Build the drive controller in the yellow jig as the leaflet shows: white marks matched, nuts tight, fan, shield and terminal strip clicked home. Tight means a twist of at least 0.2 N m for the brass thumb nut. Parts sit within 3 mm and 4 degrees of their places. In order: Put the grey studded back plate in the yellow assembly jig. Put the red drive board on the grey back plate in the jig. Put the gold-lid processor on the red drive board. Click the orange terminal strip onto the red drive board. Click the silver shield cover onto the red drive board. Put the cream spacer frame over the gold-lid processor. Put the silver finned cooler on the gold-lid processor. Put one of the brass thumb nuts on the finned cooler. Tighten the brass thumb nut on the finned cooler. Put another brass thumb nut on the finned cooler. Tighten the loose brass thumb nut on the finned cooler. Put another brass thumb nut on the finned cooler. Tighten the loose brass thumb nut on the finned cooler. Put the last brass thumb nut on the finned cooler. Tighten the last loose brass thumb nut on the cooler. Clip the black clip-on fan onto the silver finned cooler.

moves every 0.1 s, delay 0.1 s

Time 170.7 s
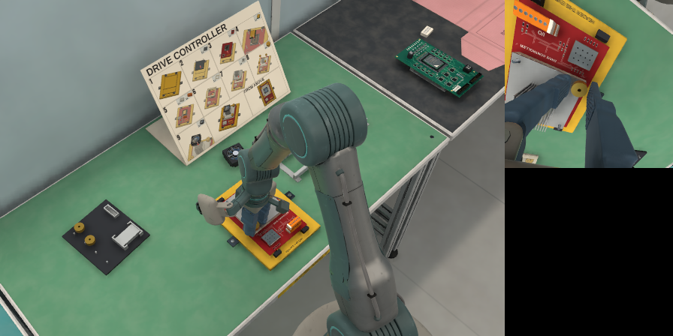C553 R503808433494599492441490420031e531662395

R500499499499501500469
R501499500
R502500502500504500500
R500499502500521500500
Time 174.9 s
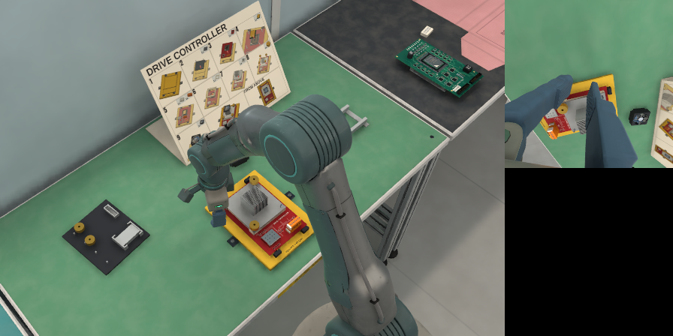C553 R476796440498600508470492595028e519662387

R446503499500481501500
R446503499499481501500
R446503499499481501500
R446503499500481501500
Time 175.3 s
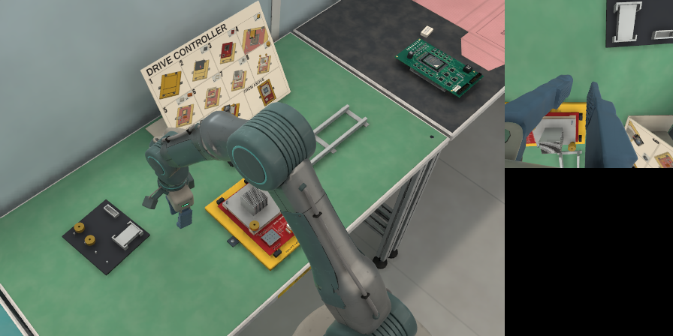C553 R453797440497600506444493583028e506670389

R447503499500481501500
R447503499499481500500
R447503499499481500500
R447503499500481501500
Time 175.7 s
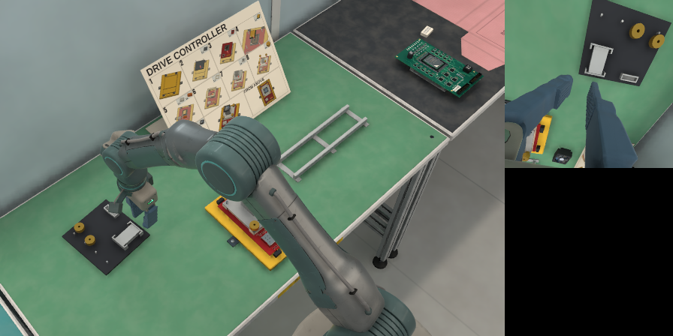C553 R429799439496600504423495564028e493682391

R447503500500482501500
R447502500500482501500
R449503500500482500500
R456502499500484500500
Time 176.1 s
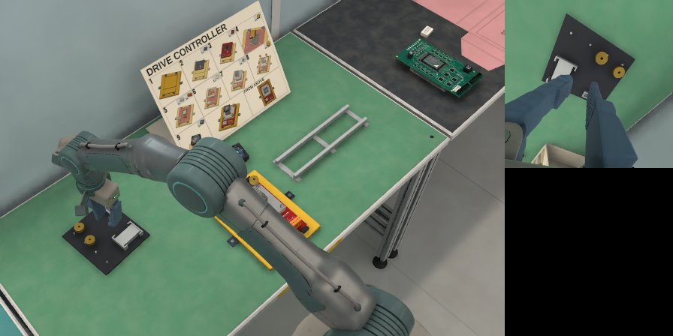C553 R406801439496600502408496540028e480700392

R464502499500487501500
R475500500500491502500
R485500501500494501500
R494499500
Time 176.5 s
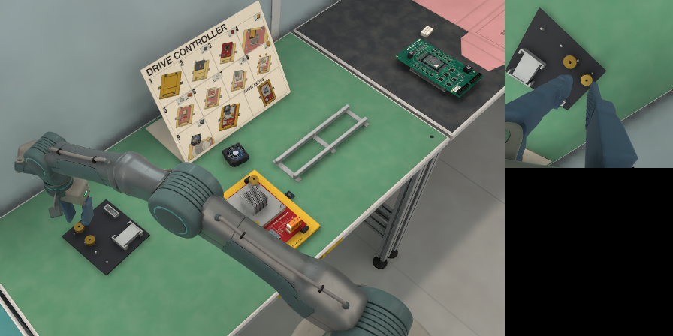C553 R391802439496600501403496523028e474714393

hold
hold
hold
hold
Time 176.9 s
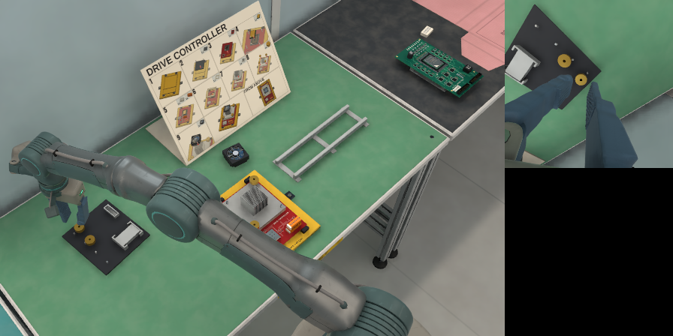C553 R390802439496600501403496522028e473715393

hold
R503498500
hold
R503498500
hold
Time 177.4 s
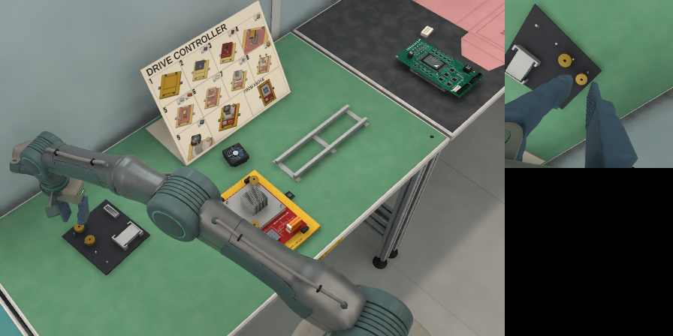C553 R390802440496600501403496522028e474714393

hold
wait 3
R502505499
R502511500
R501517500
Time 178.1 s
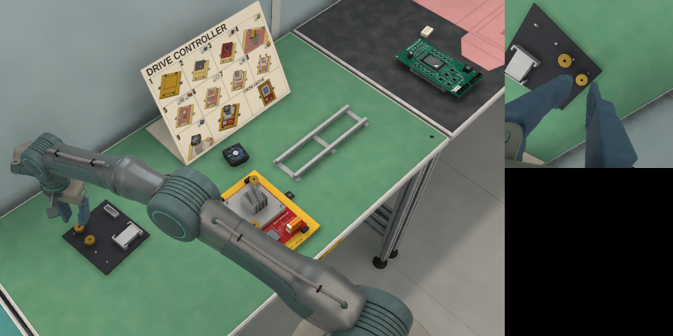C553 R391805439496600501403496522028e473716393

R501518500
R501519499
R502517499
R503512499
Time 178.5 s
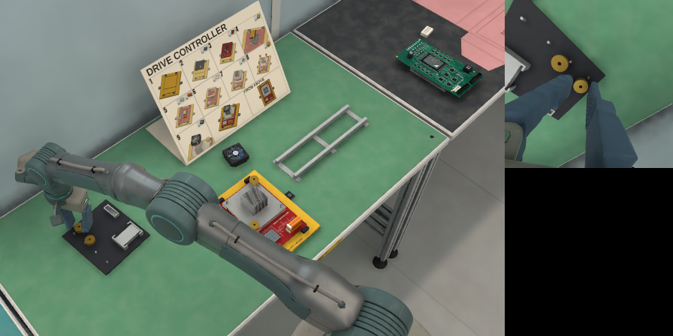C553 R390813439496600501403496522028e472720394

R504507499
R503502500
hold
hold
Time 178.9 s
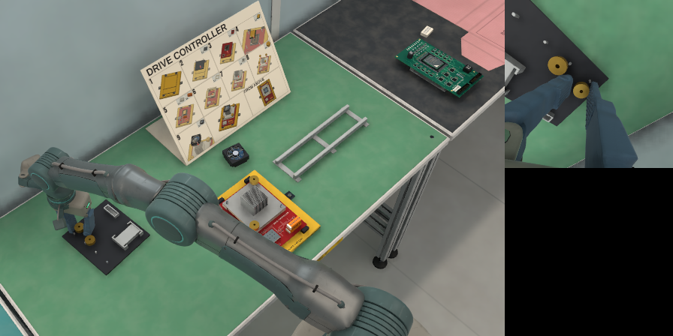C553 R391815440496600501403496522028e472721394

R502498499500499501490
hold
R502498500500500500500
hold
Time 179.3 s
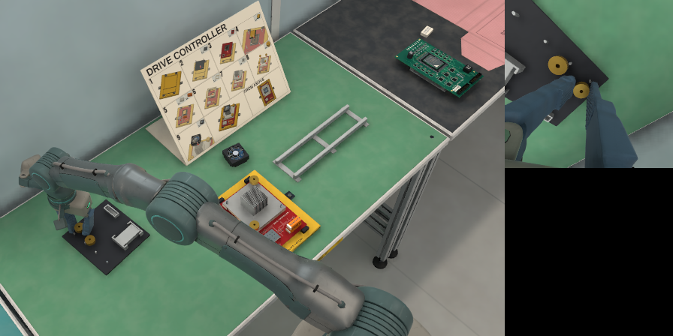C553 R391815439496600501402496522023e472720394

hold
hold
R502489499
R503479499500499500500
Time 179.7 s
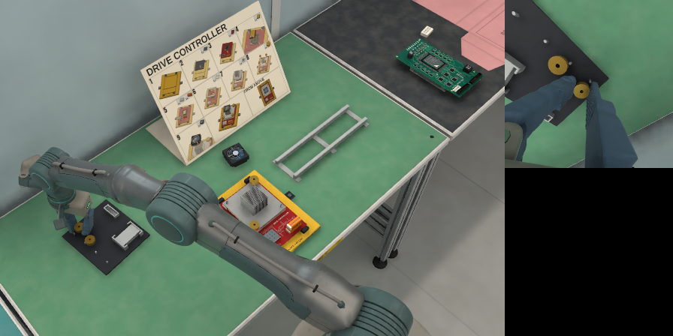C553 R391814439496600501402496522023e472719394

R510472500500495500500
R521472501500489500500
R537479503500481500500
R549488504500475500500
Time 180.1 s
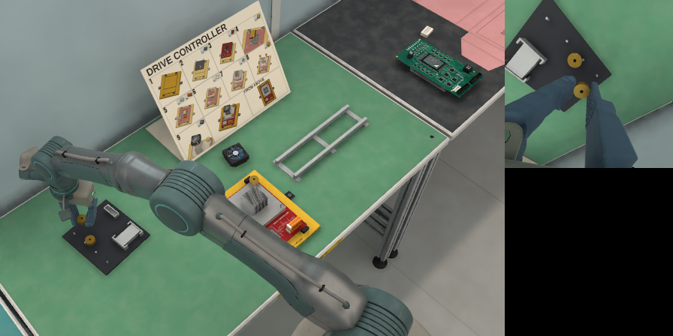C553 R399804440495600501400495505023e478705393

R554494504500472500500
R555494504500471499500
R555494504500471498500
R555494504500471499500
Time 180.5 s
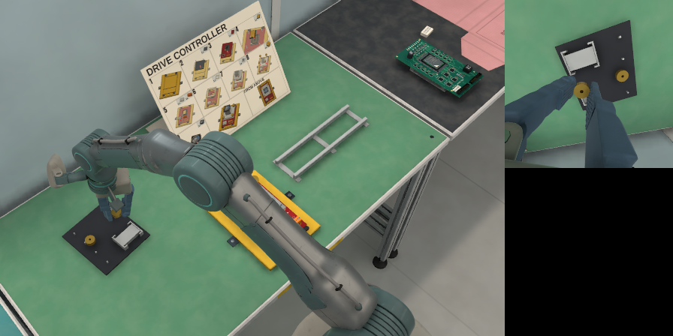C553 R422802442495600499407495463023e491687394

R554495504500471499500
R555494504500471499500
R554494504500471499500
R554494504500471499500
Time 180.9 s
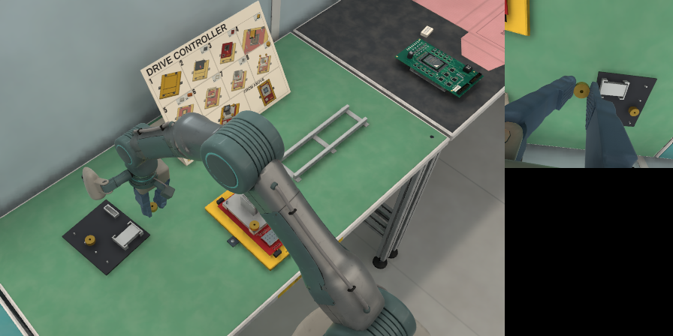C553 R445800443496600498432495427023e503676395

R555494504500471498500
R555494505500471498500
R554495505500471499500
R554495504500471499500
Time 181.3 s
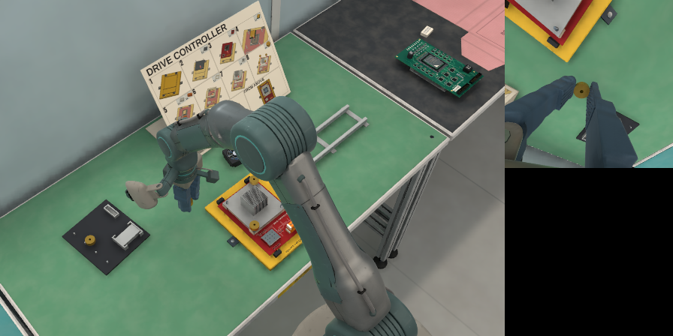C553 R469798445497600496470496405023e515668395

R555494504500471498500
R555494504500471498500
R554495505500471499500
R554495505500471499500
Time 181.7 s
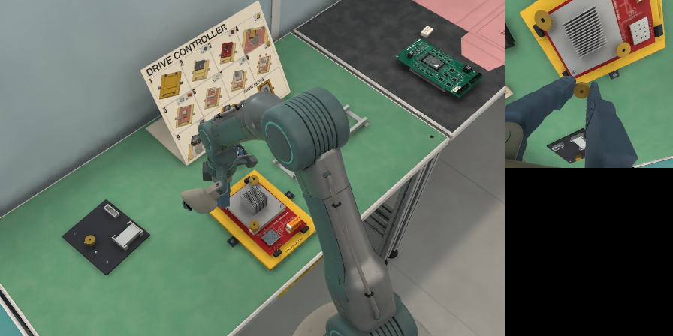C553 R492797447499600496513496401023e527663394

R554494504500471498500
R554494504501470498500
R554495504501471498500
R551498504500473498500
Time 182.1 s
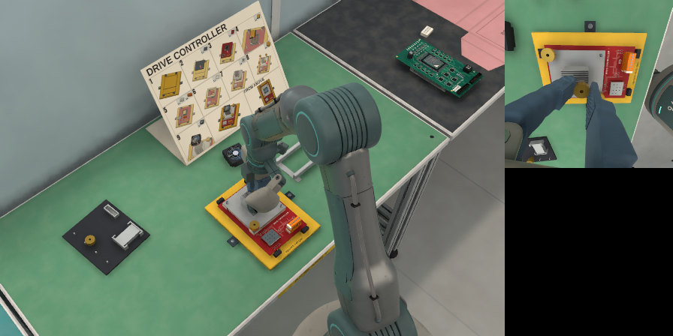C553 R515795449501600497554496416023e538659393

R537509503500480499500
R522520502500488499500
R509521501
R502514500501499499500
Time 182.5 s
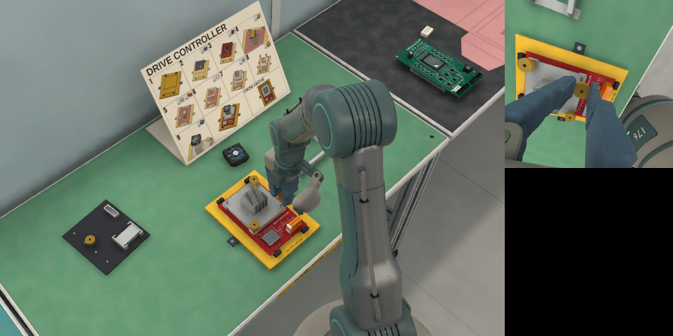C553 R526802450503600496570495429023e541661398

R500506499
hold
hold
hold
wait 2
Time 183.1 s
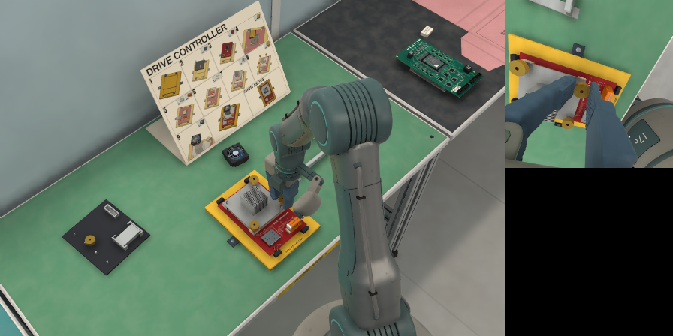C553 R526803450503600497570496429023e541662399

R498499498
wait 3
R500498499
hold
hold
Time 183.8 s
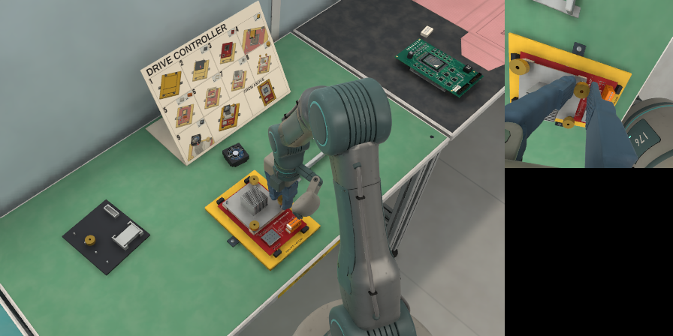C553 R526803450503600497570496429023e541662399

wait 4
R499504500
R498509500
R499508500
R500504500
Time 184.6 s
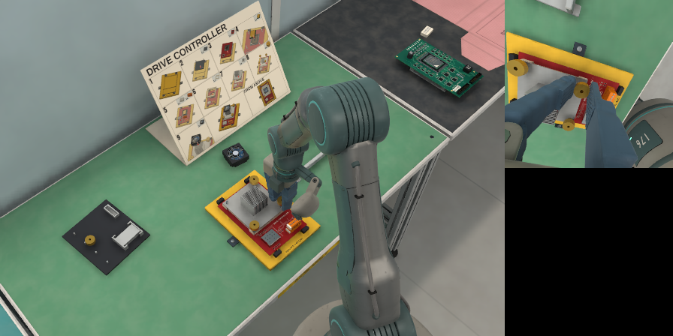C553 R525806450503600497570495429023e540663401

R500504499
R500505499
hold
R500501499
